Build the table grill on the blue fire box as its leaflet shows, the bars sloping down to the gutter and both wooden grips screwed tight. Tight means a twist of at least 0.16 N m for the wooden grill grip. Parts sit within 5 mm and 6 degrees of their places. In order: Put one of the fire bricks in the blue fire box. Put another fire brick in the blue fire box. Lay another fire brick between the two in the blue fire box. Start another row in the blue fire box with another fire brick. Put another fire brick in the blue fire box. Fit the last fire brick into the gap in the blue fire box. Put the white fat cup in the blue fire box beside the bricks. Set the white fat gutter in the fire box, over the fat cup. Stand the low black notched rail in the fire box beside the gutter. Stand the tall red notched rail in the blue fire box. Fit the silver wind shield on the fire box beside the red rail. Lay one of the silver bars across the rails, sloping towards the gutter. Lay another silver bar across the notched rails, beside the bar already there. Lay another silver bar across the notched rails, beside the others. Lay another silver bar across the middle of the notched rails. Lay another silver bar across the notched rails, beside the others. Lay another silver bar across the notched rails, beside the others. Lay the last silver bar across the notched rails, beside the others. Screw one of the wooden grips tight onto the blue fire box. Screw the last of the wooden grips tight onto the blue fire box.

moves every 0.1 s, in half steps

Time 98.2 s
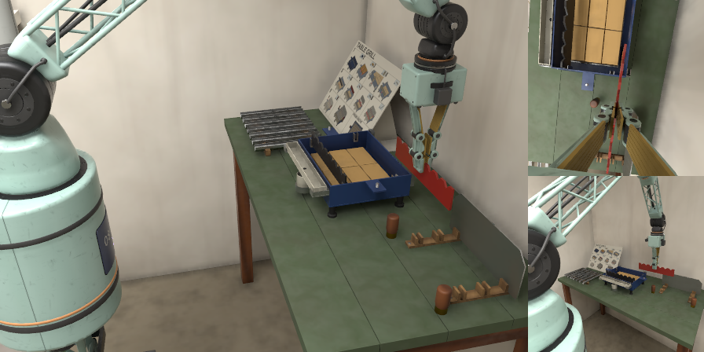C529 R592649538501600499598499520004e510481516

R465496604
R465496604
R465496604
R465498604502498501500
R465500604
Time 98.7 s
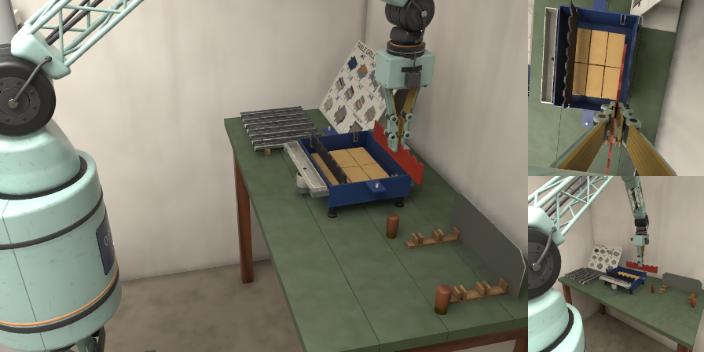C529 R583649563500600499598500521004e504482534

R466504603
R466506598504498500500
R473512579506498501500
R484520548508500502500
R494520522
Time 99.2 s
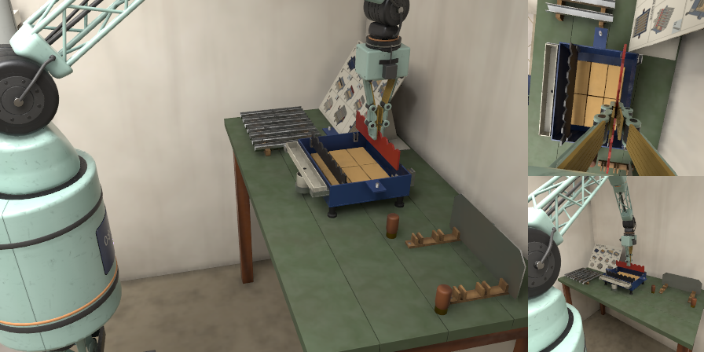C529 R575652589500600501598500522004e500486547

R499508506
hold
hold
hold
hold
hold
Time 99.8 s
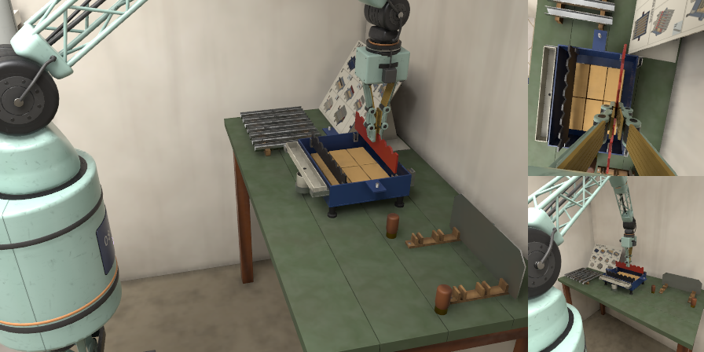C529 R575654590499600503598500522004e501486547

R500500500
R499504502
R499508502
R498508499
R500504496
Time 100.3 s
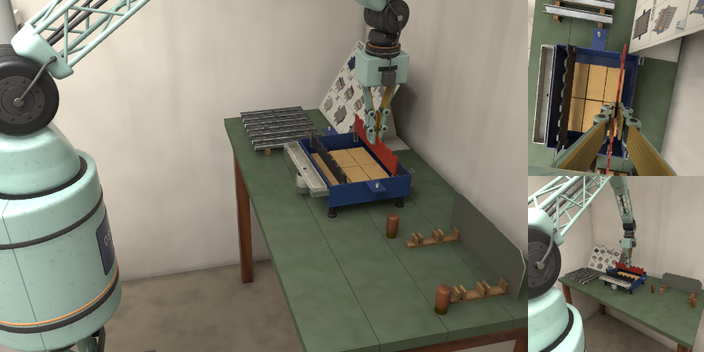C529 R574656590499600503598500522004e502488548

R501502494
R500502496
R501504498498500499500
R500506500496500500500
R499508502494500499500
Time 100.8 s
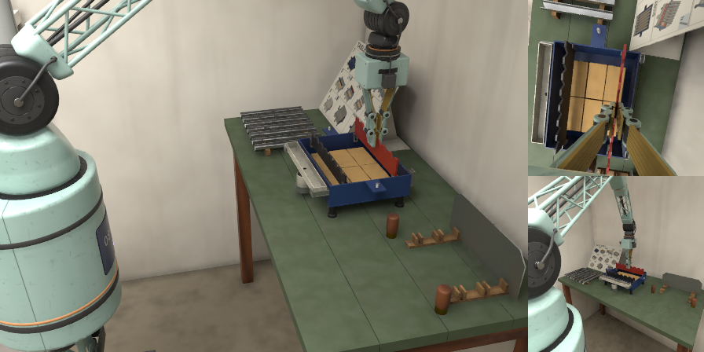C529 R575658590499600500598501522004e503489548

R499508502
R499506502
R500506500
R500508500
R500506500
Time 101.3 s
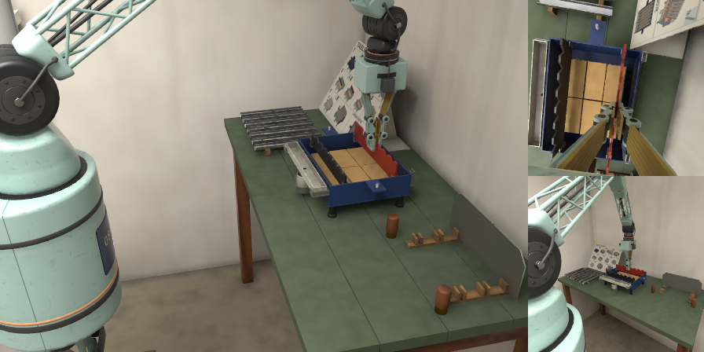C529 R575661590500600500598500522004e503491550

R499504502
R500502500
R500500500
hold
hold
R498502499500500500511
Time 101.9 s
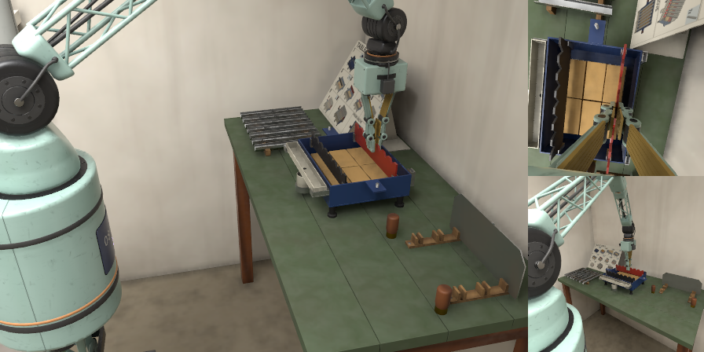C529 R575662590500600500598500522004e503492550

hold
hold
hold
R500488500
R500468500
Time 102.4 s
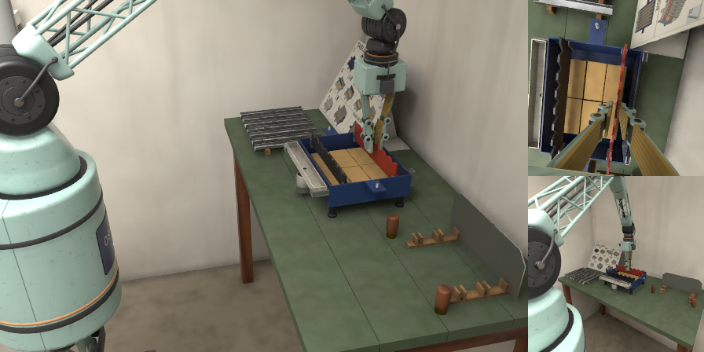C529 R574661590500600500598500522017e503491550

R506450490
R514440471
R528450444
R540466419
R548486405
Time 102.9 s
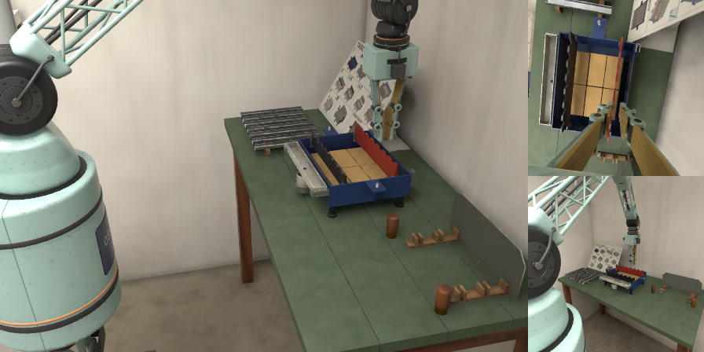C529 R580648579501600500598499522017e502483541

R548496401
R549498399500502500500
R550500397
R547502398
R548502401
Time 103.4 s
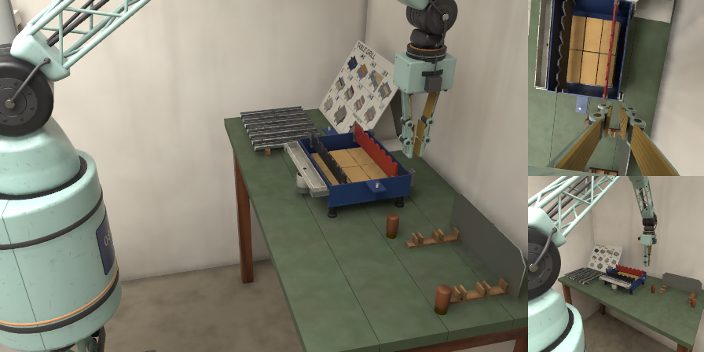C529 R593648551500600501598500521017e510484523

R549502399
R549504399498502499500
R549504399
R549502399497502498500
R547504398
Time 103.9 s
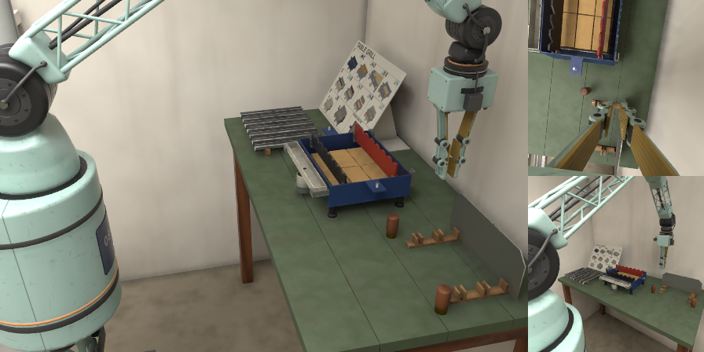C529 R607649524499600501598501520017e517489506

R548506401
R550508402
R546512404
R538518423
R525522450
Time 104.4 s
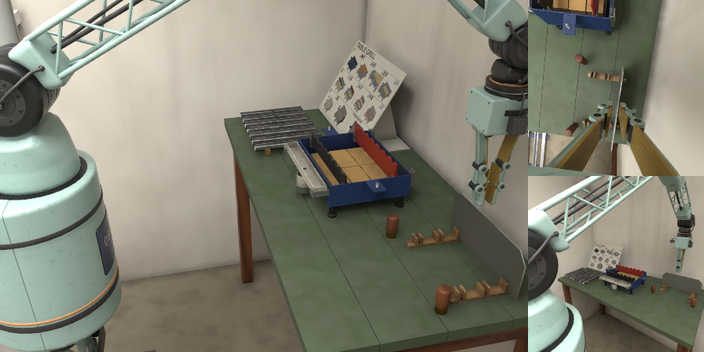C529 R619651498499600501598501520017e524497491

R514518476
R505510491
hold
hold
hold
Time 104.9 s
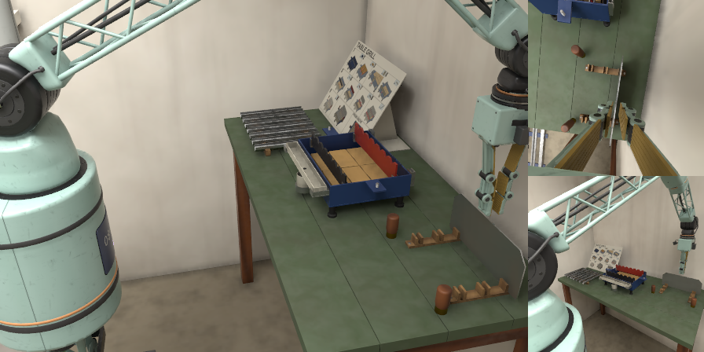C529 R621654495500600500598500520017e526499490

R499514502
R500530500
R502538501
R500532500
R500528500
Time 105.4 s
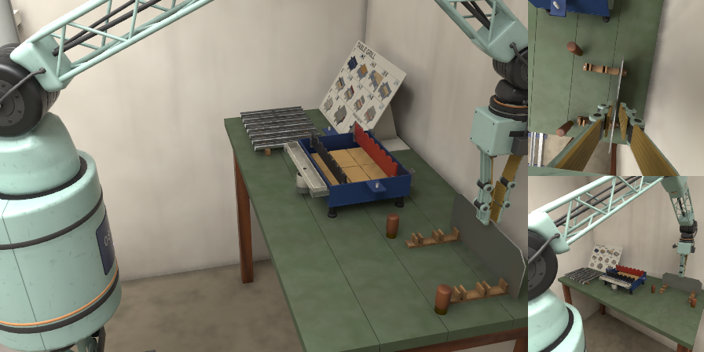C529 R621661495500600500598500520017e528504490

R500526500
R500526500
R500524500
R500516500
hold
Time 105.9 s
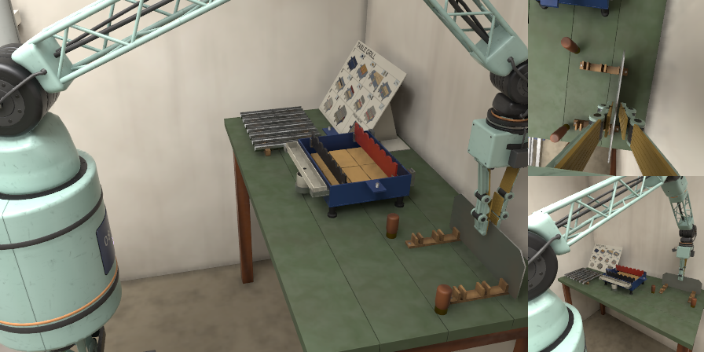C529 R621667495500600500598500520017e530508490

hold
hold
R500500500500502500483
R500500500
R500500500500500500500
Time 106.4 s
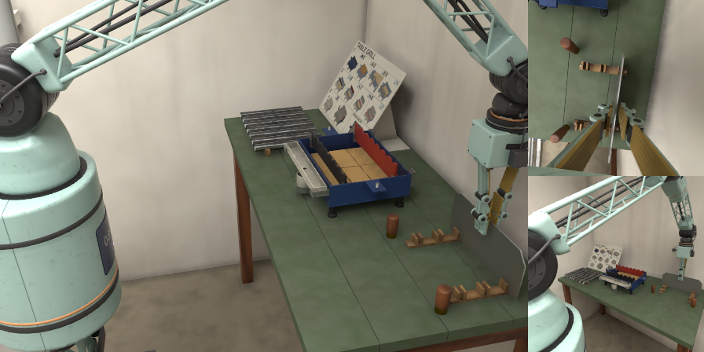C529 R621667495500600500598500519010e529507490

hold
hold
hold
R500496500
R500480500
R500458500
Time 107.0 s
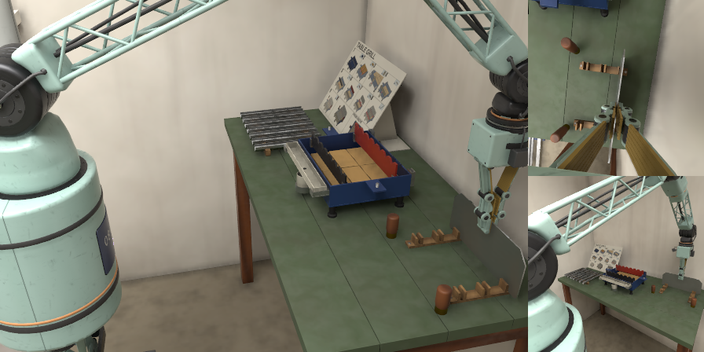C529 R621666495500600500598500519002e529506490

R497434505
R495422516
R490416533
R483422553
R476436574
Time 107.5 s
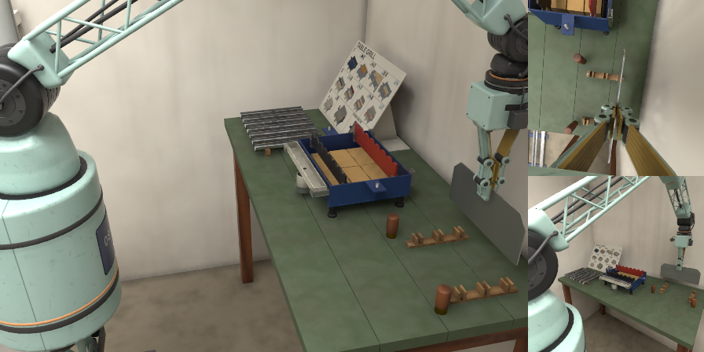C529 R619648500501600500598499519002e522493494

R469450589
R467466597501498503500
R465476600
R464486602
R466492603
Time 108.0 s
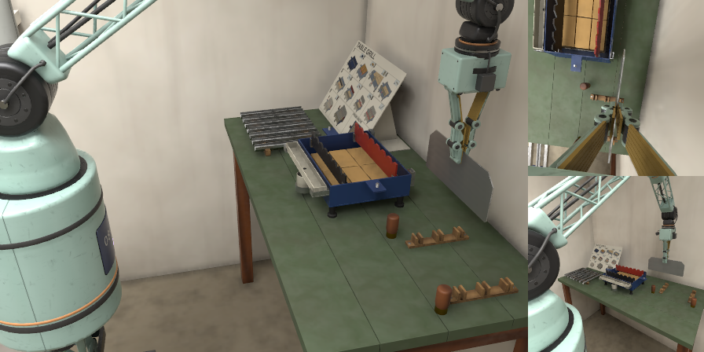C529 R609637528501600499598500520002e514485509

R466492603502498501500
R463496603
R463494603
R464494602
R464494602
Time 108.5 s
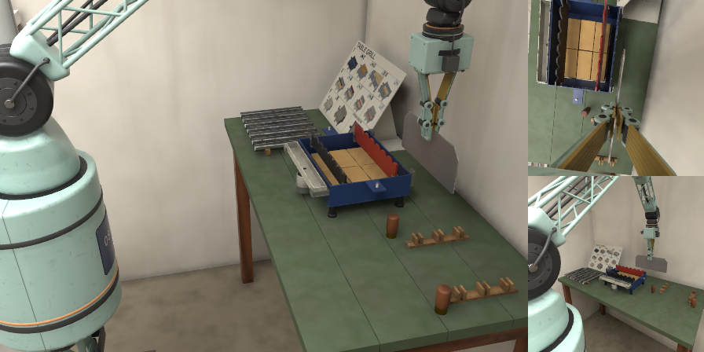C529 R600636556501600499598500521002e508483525

R466494603502498501500
R466496603
R464498602
R464502597
R468506590
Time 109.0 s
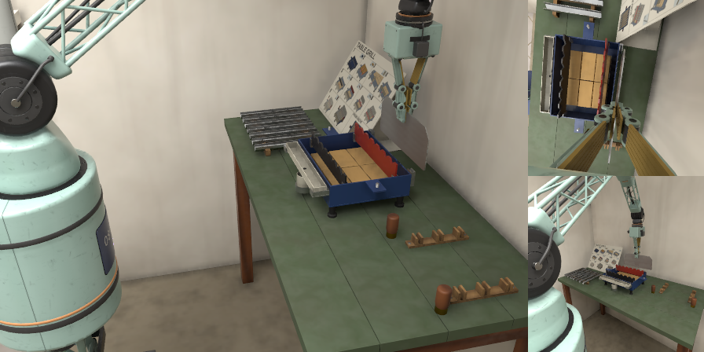C529 R590636583500600499598500521002e503484541

R479516564
R488520537
R495514513
hold
hold
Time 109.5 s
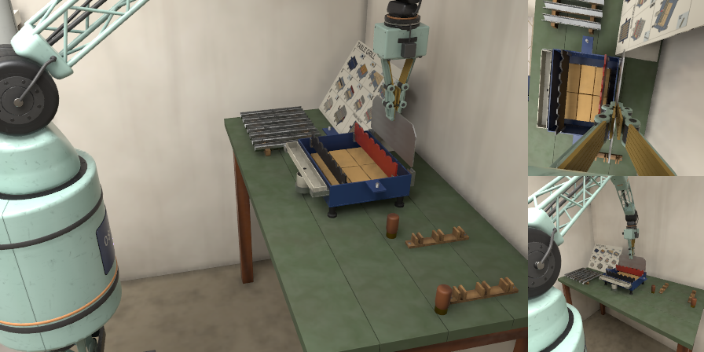C529 R587639593500600500598500521002e502487547

hold
hold
R501502498
R501508498500498500500
R501510498
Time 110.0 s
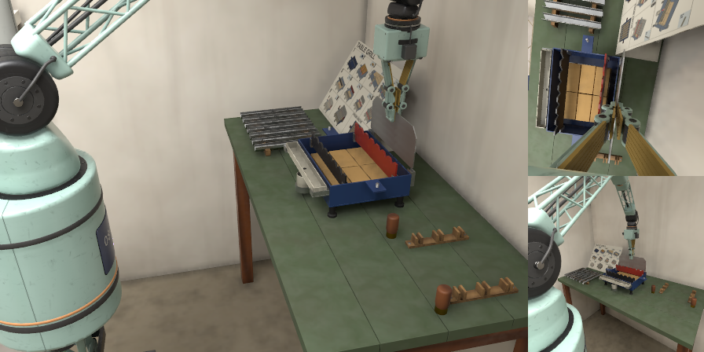C529 R587641593500600500597500522002e502487547

R500510500
R500510500
R500510500
R500510500
R500508500
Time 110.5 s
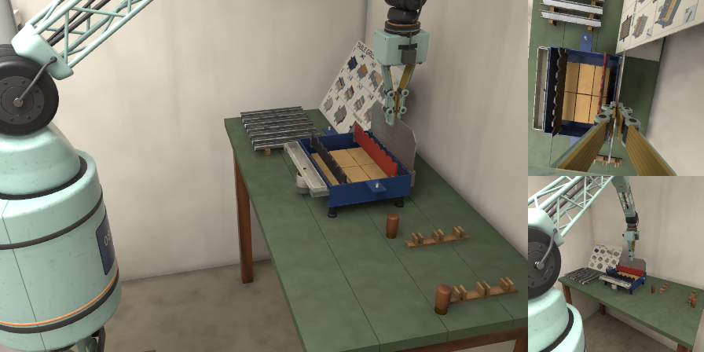C529 R587644593500600500598500522002e503489547

R500510500
R500510500
R500510500
R500508500
R500508500
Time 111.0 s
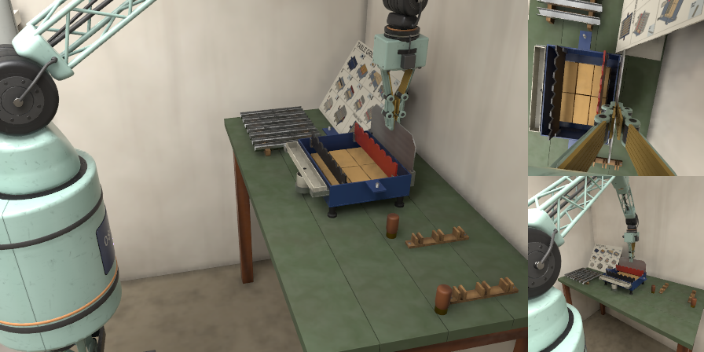C529 R587647593500600500598500522002e504491548

R500510500
R500510500
R500510500
R500510500
R500510500
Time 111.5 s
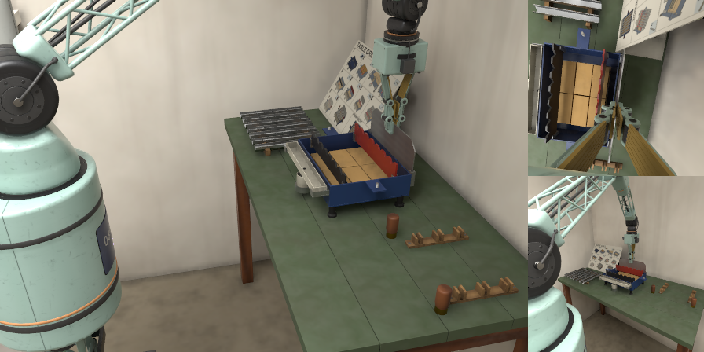C529 R587649593500600500598500522002e505493548

R500510500
R500506500
R500504500
hold
hold
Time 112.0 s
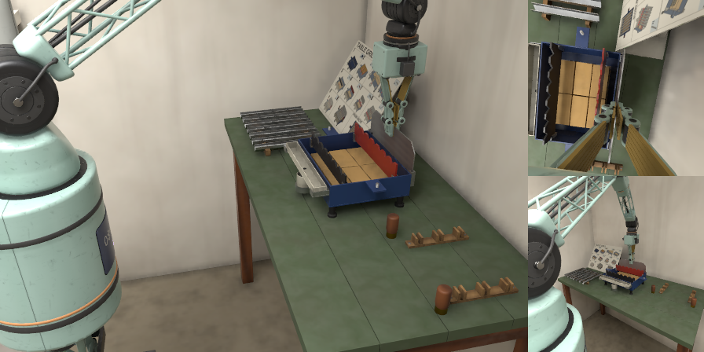C529 R587651593500600500598500522002e506494549

R500502500500500500510
R500502500500500500505
hold
hold
hold
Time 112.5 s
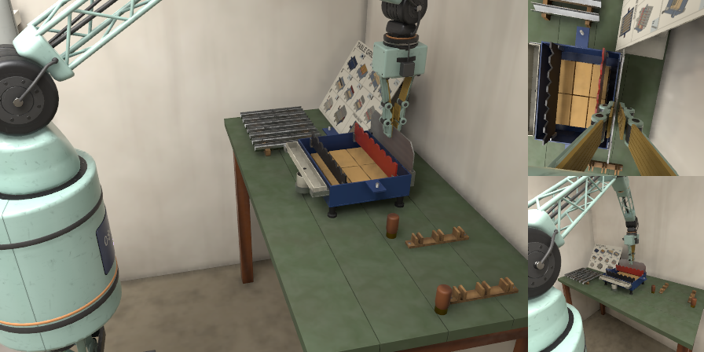C529 R587652593500600500598500522011e506494549

hold
R500490500
R500470500
R495452504500504500500
R483444513500510500500
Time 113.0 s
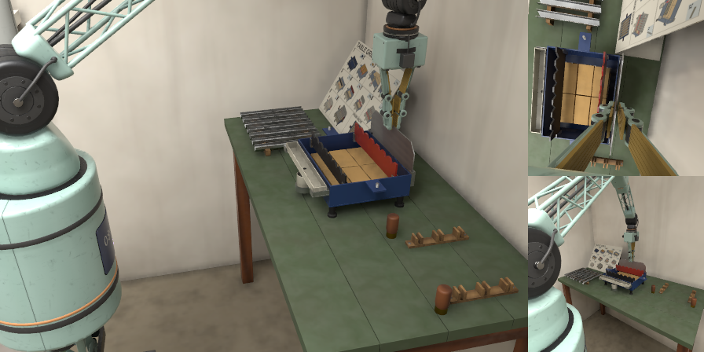C529 R586644593500600500598500520011e504490548

R469456526500518500500
R455478538499528502500
R448502546499536502500
R444514549499536502500
R442516548499536502500
